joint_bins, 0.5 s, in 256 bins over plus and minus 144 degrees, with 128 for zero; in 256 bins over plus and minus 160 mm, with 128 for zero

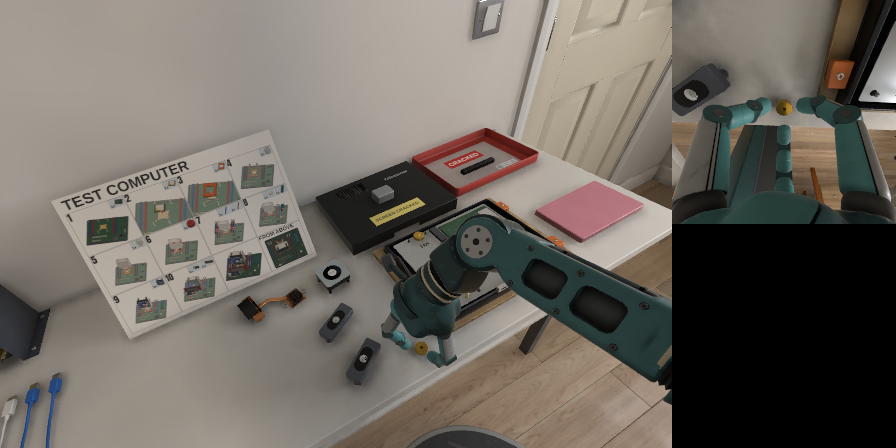R joints -54 -18 101 37 -64 112, 164 213 31, 0 0 -100, 36 -93 0, 36, tips 0 -26 152, 22 13 152, -22 13 153. Torso joints 829. Base. Camera -113 183 559, 65 36 -67, 37 -92 -13

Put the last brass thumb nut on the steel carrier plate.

128 129 124 129 130 126 35 128 135 128 122 125 128 135 124 128 128 128 128 128
